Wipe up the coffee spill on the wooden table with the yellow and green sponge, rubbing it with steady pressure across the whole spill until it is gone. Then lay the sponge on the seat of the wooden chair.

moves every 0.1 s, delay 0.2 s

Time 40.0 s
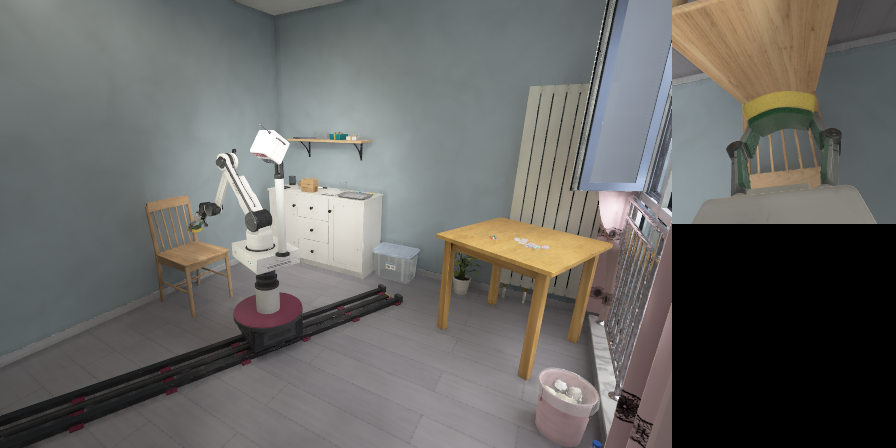C516 R222697895446574540440500420071e319564819

R496502515
R498501508501502500500
hold
R500500502
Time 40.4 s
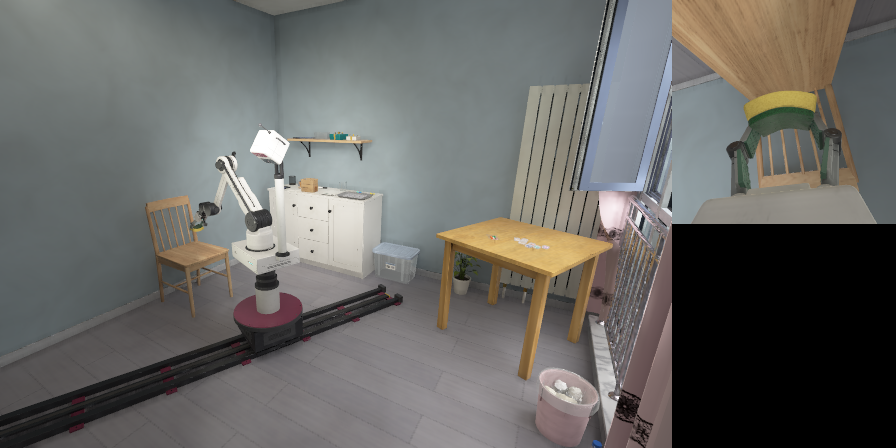C516 R221698902448574543437500423071e317567822

hold
hold
R495509505
R488519509
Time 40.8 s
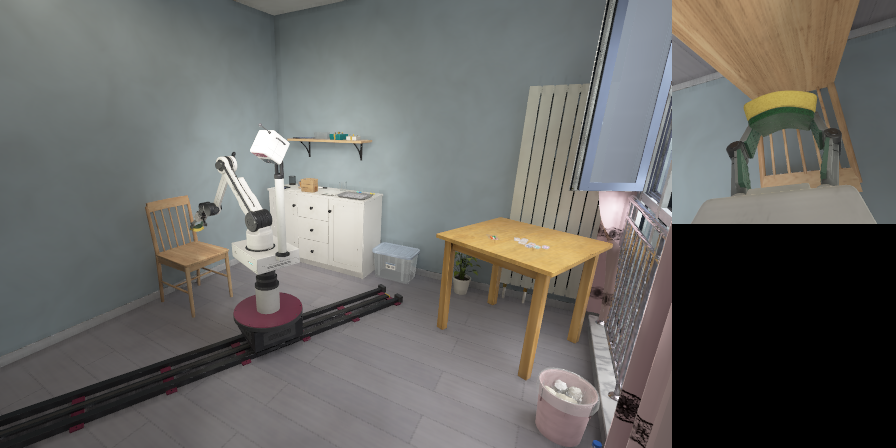C516 R221698903448574544436500423071e317567822

R480532516
R474541521499500500500
R471548524
R469551525499500499500
